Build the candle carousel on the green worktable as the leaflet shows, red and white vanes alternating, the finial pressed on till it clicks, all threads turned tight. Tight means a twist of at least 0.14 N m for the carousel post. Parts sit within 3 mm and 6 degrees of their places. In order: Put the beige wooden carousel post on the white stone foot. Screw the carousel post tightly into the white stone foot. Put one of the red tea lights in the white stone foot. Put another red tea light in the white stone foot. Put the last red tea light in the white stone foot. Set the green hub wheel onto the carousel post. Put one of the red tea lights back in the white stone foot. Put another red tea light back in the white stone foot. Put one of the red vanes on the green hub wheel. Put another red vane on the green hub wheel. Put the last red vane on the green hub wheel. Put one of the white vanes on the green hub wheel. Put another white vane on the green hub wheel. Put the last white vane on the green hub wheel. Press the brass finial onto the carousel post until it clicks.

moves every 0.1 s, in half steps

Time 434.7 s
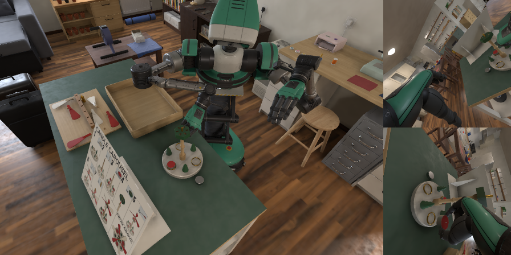C547 R501680406451587506484498401020t515522624i515570625m506545563r490543556l478541551e448636454 L583631386492591458570535562096t515512623i521394624m504394625r487393622l472396602e647663446

R583492453488496503500e579438452
R559504445493500498500e564454468
R530522437499504494500e544488477
R500538430506506490500
R482550432510508489500
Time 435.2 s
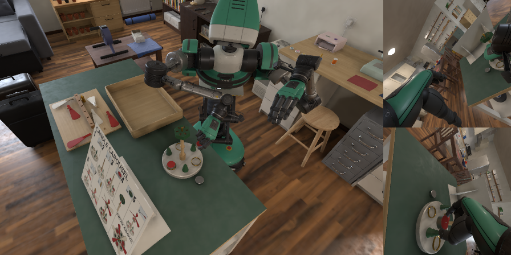C547 R514683390452588505482495402020t515522624i515570625m506545563r490543556l478541551e464629445 L583631386492591458570535562096t515512623i521394624m504394625r487393622l472396602e647663446

R476552444508510490500
R480546462506508492500
R487534479
R492522492
R496510499
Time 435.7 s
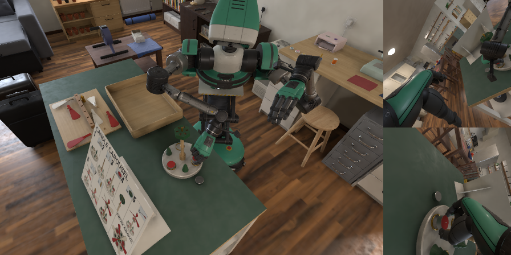C547 R510694381457589512476501403020t515522624i515570625m506545563r490543556l478541551e465635443 L583631386492591458570535562096t515512623i521394624m504394625r487393622l472396602e647663446

hold
hold
hold
R500502500500500498500
R500504500
R500506502500500498500
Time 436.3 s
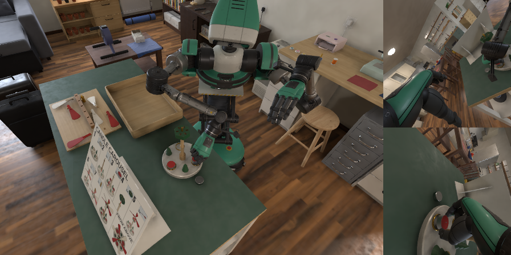C547 R510695381458590511476501403020t515522624i515570625m506545563r490543556l478541551e465636443 L583631386492591458570535562096t515512623i521394624m504394625r487393622l472396602e647663446

R500508502500500498500
R500508500500500498500
R500510500
R500510502
R500508502
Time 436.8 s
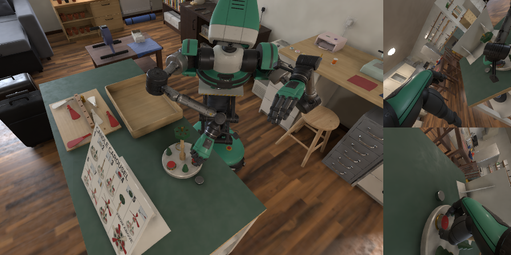C547 R510698381459590511476501403020t515522624i515570625m506545563r490543556l478541551e465637443 L583631386492591458570535562096t515512623i521394624m504394625r487393622l472396602e647663446

R500504500
R500502500
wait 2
Rt501505499i501495499
Rt501500500i501500500
Rt500499500i500501500
Rt500499500i500501500
Rt500498500i500502500
Rt500497500i500503500
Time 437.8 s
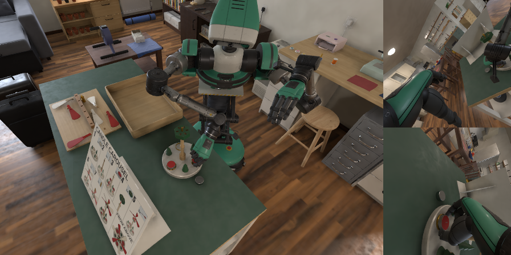C547 R510698381459590511476501403024t515520624i516572625m506545563r490543556l478541551e465637443 L583631386492591458570535562096t515512623i521394624m504394625r487393622l472396602e647663446

Rt500494500i500506500m500499504r500498504l500500502
Rm500498507l500499503
Ri500504500m500498507r500498507l501497504
Rm500500506r500500504l501498505
Rm500501504r499500504l500500503
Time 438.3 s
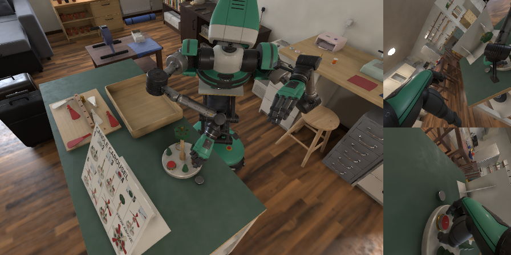C547 R510698381459590511476501403031t515514624i516579625m506543571r490541562l479539556e465637443 L583631386492591458570535562096t515512623i521394624m504394625r487393622l472396602e647663446

Rm500501503l500501503
Rr500500502l500500502
hold
Rr500499501
R500498500r500499501
R502494500
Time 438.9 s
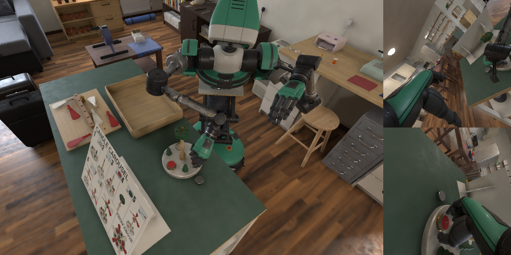C547 R510698381459590511476501403032t515514624i516579625m506544574r490540566l478539559e465637443 L583631386492591458570535562096t515512623i521394624m504394625r487393622l472396602e647663446

R508486498
R511480495501500504500e517484494
R515478486502500510500
R519480477504500517500
R522486462506500523500
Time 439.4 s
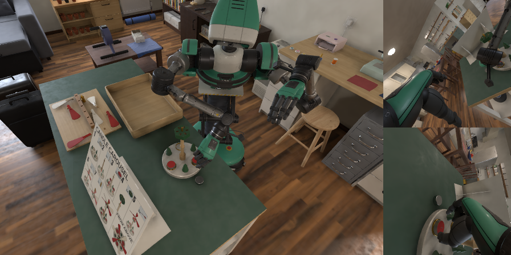C547 R514693377451586513476501403032t515514624i516579625m506544574r490540566l478539559e472634441 L583631386492591458570535562096t515512623i521394624m504394625r487393622l472396602e647663446

R520496448507500529500
R518510438508500531500
R515520435508500531500
R511526444506498525500
R508526457502498518500
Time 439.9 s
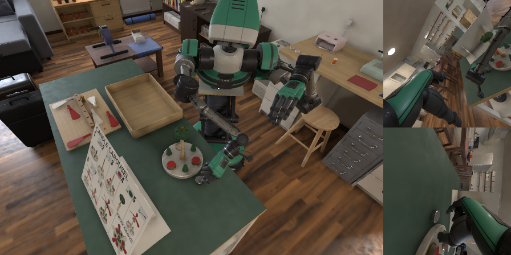C547 R517697361431569520475503403032t515514624i516579625m506544574r490540566l478539559e498640436 L583631385492591458570535562096t515512623i521394624m504394625r487393622l472396602e647663446

R504522472500498510500
R501518487499498504500
R498512499
hold
R500500500
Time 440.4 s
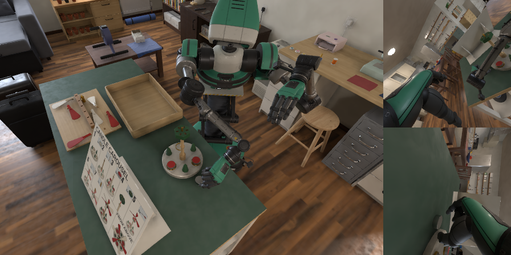C547 R517700359428567519476502403032t515514624i516579625m506544574r490540566l478539559e504645436 L583631386492591458570535562096t515512623i521394624m504394625r487393622l472396602e647663446

hold
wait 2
R496504501e494514499
R494510501e492518500
R491518504e489518498
R489520505e487516499
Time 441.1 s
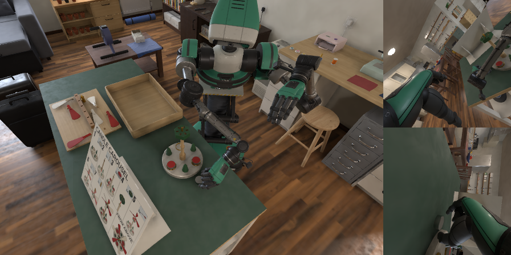C547 R516702359428567519476502403032t515514624i516579625m506544574r490540566l478539559e503648436 L583631386492591458570535562096t515512623i521394624m504394625r487393622l472396602e647663446

R490518502
R492510502
R496506501
R498502500
hold
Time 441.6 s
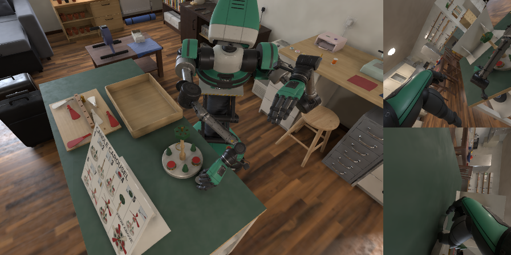C547 R514705359428567519476502403032t515514624i516579625m506544574r490540566l478539559e501649436 L583631386492591458570535562096t515512623i521394624m504394625r487393622l472396602e647663446

Rt500503500i500497500
Rt500505500i500495500
hold
Rt500504500i500495500
Rt500504500i500495500
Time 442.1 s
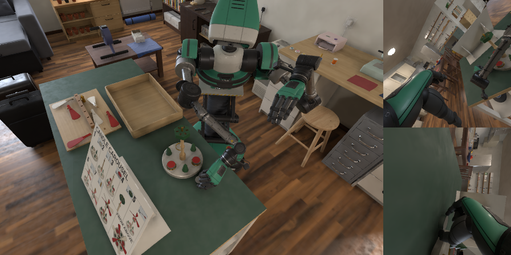C547 R514705359428567519476502403024t515520624i516573625m506544574r490540566l478539559e501649436 L583631386492591458570535562096t515512623i521394624m504394625r487393622l472396602e647663446

Ri500495500
Rt500504500i500495500
Rt500501500i500498500
Rt500505499i500495499m500500499r500500499l501500499
Rt501510498i501490497m500500497r500500497l501500497
Rt501511498i501489497
Rt501512498i501489498m500500497r500500497l501500497
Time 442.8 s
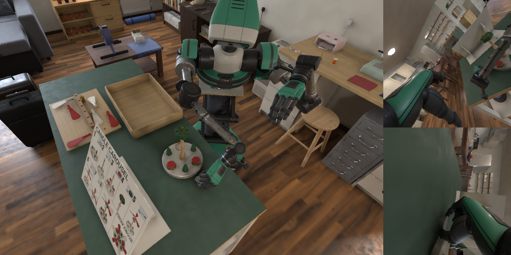C547 R514705359428567519476502403020t515522624i515569625m506544571r490540563l479539556e501649436 L583631386492591458570535562096t515512623i521394624m504394625r487393622l472396602e647663446

Ri501489498m500500497r500500497
Rm500500497l500501498
Rm500500497r500500497l500500498
hold
Rm500500497r500501497l500501498
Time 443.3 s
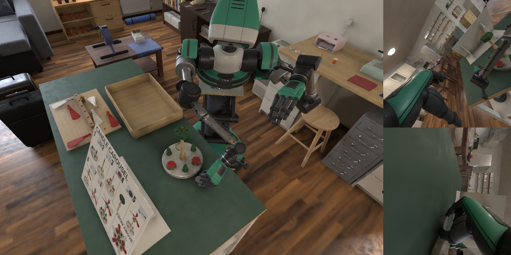C547 R514705359428567519476502403020t515522624i515570625m506544567r490540559l479539553e501649436 L583631386492591458570535562096t515512623i521394624m504394625r487393622l472396602e647663446

hold
R500494502t500512498m500500497
R500486502m500501498r500501499l500501499
R501474504
R505462511497498497500
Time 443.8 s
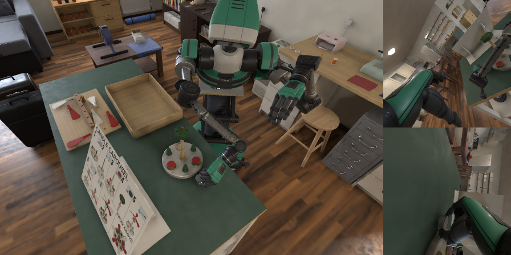C547 R515701360428567519476502403020t515522624i515570625m506545563r490542557l478541551e500648436 L583631386492591458570535562096t515512623i521394624m504394625r487393622l472396602e647663446

R514448525495496489500r499501499
R520440540494494483500
R529432559492492477500
R536428572489492472500e429458511
R540426579488490468500e433462514
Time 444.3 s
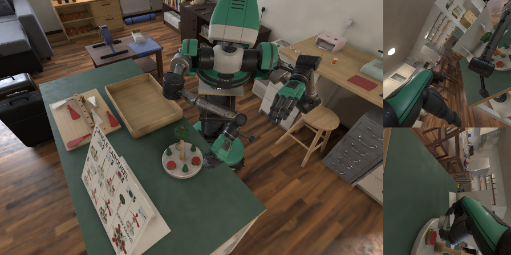C547 R523684374443582507484497401020t515522624i515570625m506545563r490542556l478542551e483638437 L583631386492591458570535562096t515512623i521394624m504394625r487393622l472396602e647663446

R540426581490490467500e440472517
R534430580490490467500e443478520
R525440576492490467500
R499458574498490466500
R471480569504490466500
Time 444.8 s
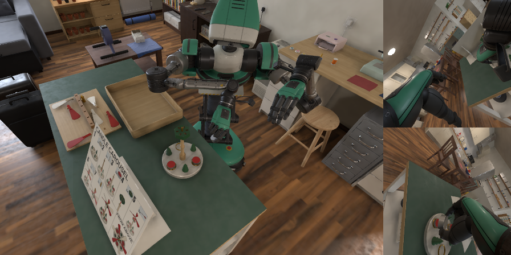C547 R529669394471595495492493401020t515522624i515570625m506545563r490542556l478542551e466634443 L583631386491591458570535562096t515512623i521394624m504394625r487393622l472396602e647663446

R441504564510492467500
R420522561517492467500
R407532560519490467500e378534610
R403534559518490465500e385526635
R403534557518490465500
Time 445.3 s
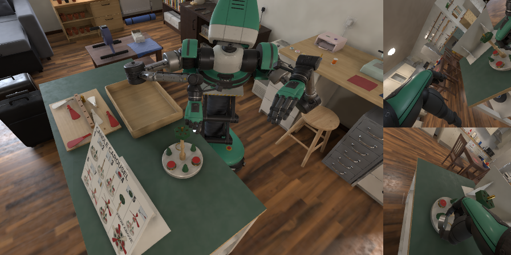C547 R508676411501600507501507400020t515522624i515570625m506545563r490542556l478542551e436642468 L583631386491591458570535562096t515512623i521394624m504394625r487393622l472396602e647663446

R404534552519490467500
R404534536514490466500
R400536514510490465500
R399536490504492464500
R398536471499494463500
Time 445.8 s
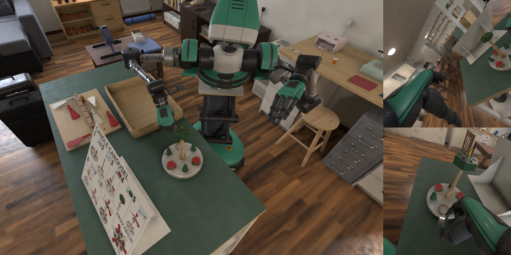C547 R482685415532593516513512402020t515522624i515570625m506545563r490542556l478542551e423643504 L583631386492591458570535562096t515512623i521394624m504394625r487393622l472396602e647663446

R397536459497496462500
R396536455495496462500
R401536456493496465500
R410536458492496467500
R428536468494496475500
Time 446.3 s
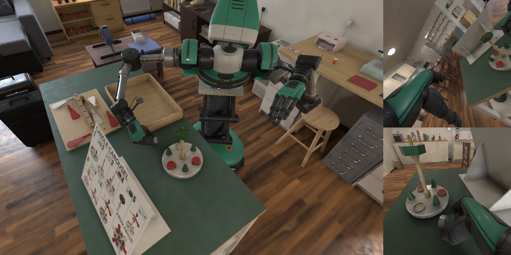C547 R457695404560579513519502402020t515522624i515570625m506545563r490542556l478542551e423645504 L583631386492591458570535562096t515512623i521394624m504394625r487393622l472396602e647663446

R449534477496498483500
R472524486498500490500
R490516494499500496500
R498508500
hold
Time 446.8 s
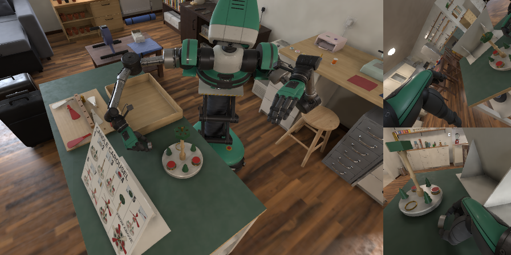C547 R451700401565575513520499402020t515522624i515570625m506545563r490542556l478542551e424648499 L583631386492591458570535562096t515512623i521394624m504394625r487393622l472396602e647663446

hold
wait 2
R500500500500500498500
R500504500
R500508500501500498500
R500508500501500496500
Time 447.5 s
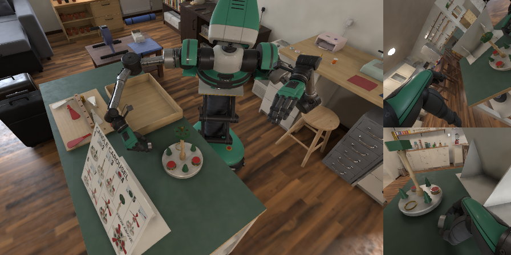C547 R451701401566574513520499402020t515522624i515570625m506545563r490542556l478542551e424648498 L583631386492591458570535562096t515512623i521394624m504394625r487393622l472396602e647663446

R500508500
R500508500
R500506500
hold
hold
Rt501509498i501491498
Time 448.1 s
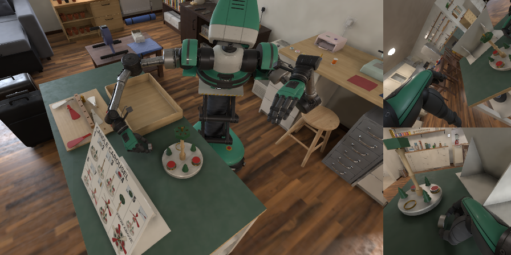C547 R451702401567573513520499402020t515522624i515570625m506545563r490542556l478542551e424649498 L583631386492591458570535562096t515512623i521394624m504394625r487393622l472396602e647663446

Rt500503500i500497500
Rt500499500i500501500
Rt500499500i500501500
Rt500498500i500502500
Rt500498500i500502500
Rt500495500i500506500m500500502r500499501l500499501
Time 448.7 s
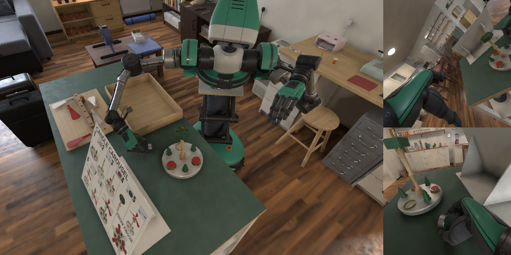C547 R451702401567573513520499402024t515520625i515573626m506545563r490542556l478542551e424649498 L583631386492591458570535562096t515512623i521394624m504394625r487393622l472396602e647663446

Rt500494500i500507500m500499506r500499504l500499504
Rm500500506l500499503
Rm500500506r500499506l501499506
Rm500500505l501499504
Rm500499504r500500504l501499504
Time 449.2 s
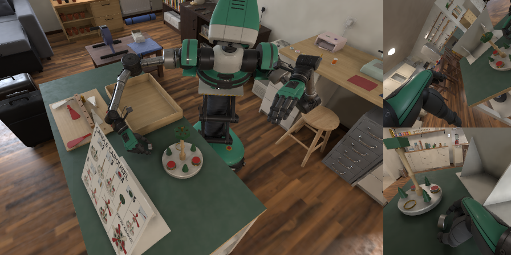C547 R451702401567573513520499402033t515514625i515580626m506544572r490540563l479539558e424649498 L583631386492591458570535562096t515512623i521394624m504394625r487393622l472396602e647663446

Rr500500502
R500498502499500504500m500500501r500500502
R502498501498500511500
R504496501496500519500
R506494501494500528500
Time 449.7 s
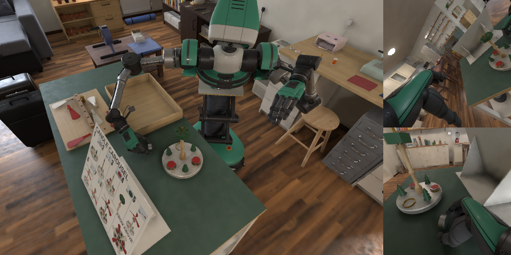C547 R452702401561578512520499402033t515514625i515580626m506544574r490540566l479539560e424648499 L583631386492591458570535562096t515512623i521394624m504394625r487393622l472396602e647663446

R507492502492500535500
R507490502492500537500
R507492502492500537500
R506494501492500537500
R509496502492500535500
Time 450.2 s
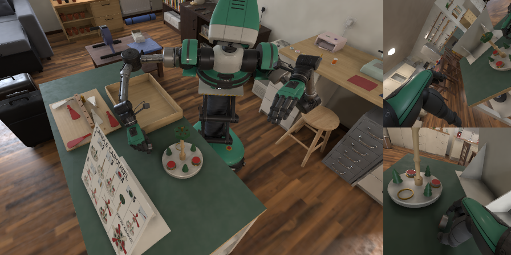C547 R452701401531595506520500402033t515514625i515580626m506544574r490540566l479539560e423645504 L583631386492591458570535562096t515512623i521394624m504394625r487393622l472396602e647663446

R509496502492500535500
R509496502492500537500
R509498502492500537500
R507498502492500537500
R507498502492500537500
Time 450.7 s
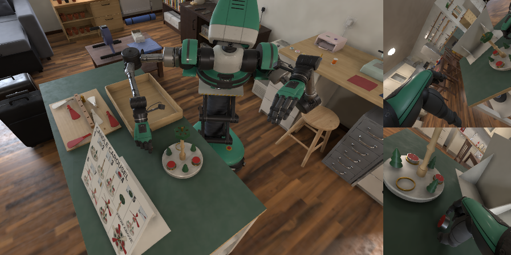C547 R453701402498600500520500402033t515514625i515580626m506544574r490540566l479539560e423644505 L583631386492591458570535562096t515512623i521394624m504394625r487393622l472396602e647663445

R509500502492500537500
R509500502492500537500
R509500502492500537500
R509500502492500537500
R509502502492500537500
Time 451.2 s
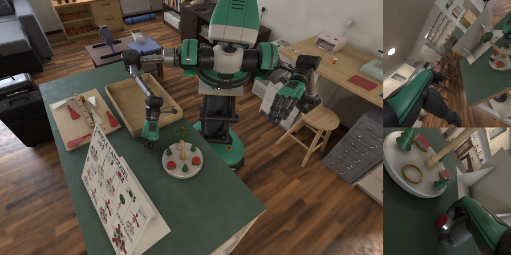C547 R454701402465593493520500402033t515514625i515580626m506544574r490540566l479539560e424646502 L583631386492591458570535562096t515512623i521394624m504394625r487393622l472396602e647663446

R507502502492500537500e504506472
R509502502492500537500
R508500500491500537500
R509504502492500535500
R507504502492500535500
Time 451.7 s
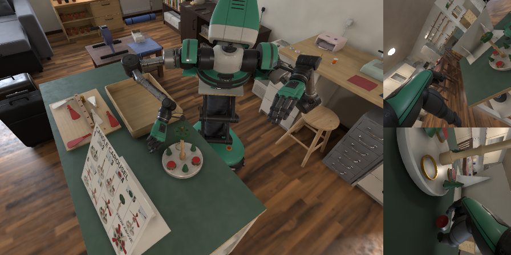C547 R455701402436575487520500402033t515514625i515580626m506544574r490540566l479539560e425649494 L583631386492591458570535562096t515512623i521394624m504394625r487393622l472396602e647663446

R507506502494500534500
R507504502493500532500
R505504503495500524500
R502502501497500515500
R500502502498500509500
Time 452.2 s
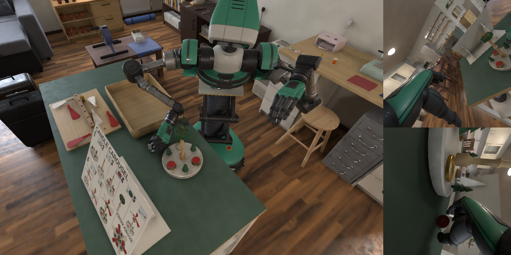C547 R456701402419556483520500402033t515514625i515580626m506544574r490540566l479539560e427653487 L583631386492591458570535562096t515512623i521394624m504394625r487393622l472396602e647663446

R500500500
hold
hold
R500502502502500500500
R500504502
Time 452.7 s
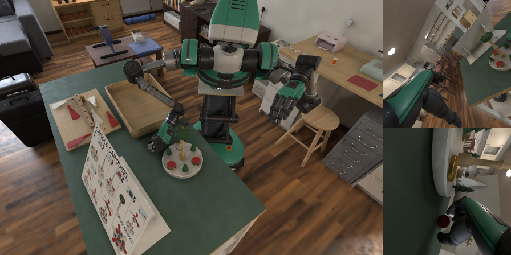C547 R456702403418555483520501402033t515514625i515580626m506544574r490540566l479539560e427653487 L583631386492591458570535562096t515512623i521394624m504394625r487393622l472396602e647663446

R502504500502498500500
R502504500
hold
hold
Rt500503500i500497500
Rt500505500i500495500
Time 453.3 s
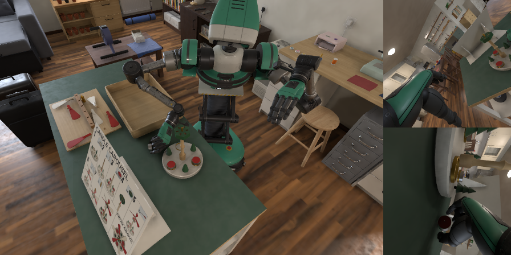C547 R456703402419556483521501402031t515515625i515578626m506544574r490540566l479539560e427653487 L583631386492591458570535562096t515512623i521394624m504394625r487393622l472396602e647663446

Rt500505500i500495500
Rt500505500i500494500
Rt500504500i500494500
Rt500504500i500494500
Rt500505500i500494500
Rt500503499i500495499
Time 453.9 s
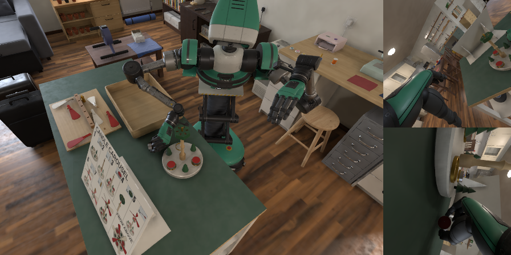C547 R456703402419556483521501402021t515521625i515571626m506544574r490540566l479539560e427653487 L583631386492591458570535562096t515512623i521394624m504394625r487393622l472396602e647663446

Rt500507498i501492498m500500498r500500498l500500498
Rt501512497i502488496m500500497r500500497l501500497
Ri502489497m500500497r500500497
Rt501513498i501489498m500500497r500500497l501501497
Rm500500497r500500497
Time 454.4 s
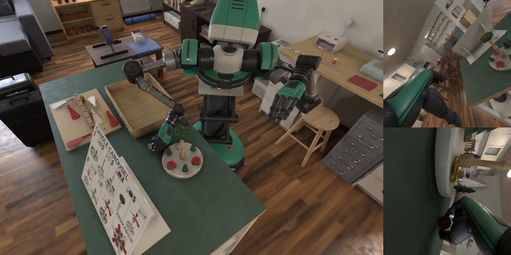C547 R456703402419556483521501402020t515522624i516569625m506544570r490540562l479539556e427653487 L583631386492591458570535562096t515512623i521394624m504394625r487393622l472396602e647663446

Rm500500497r500500497l500500498
Rt501511498i502487497m500500497r500501497l500500498
hold
Rm500500497r500501497l500501498
hold
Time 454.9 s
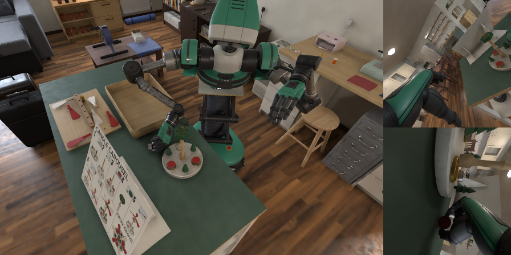C547 R456703402419556483521501402020t515522624i516570626m507544566r490541558l479540553e427653487 L583631386492591458570535562096t515512623i521394624m504394625r487393622l472396602e647663446

R500494500
R500488500m500501498r500501499l500501499
R502482501499502496500
R505478503498506492500
R509476502499510486500
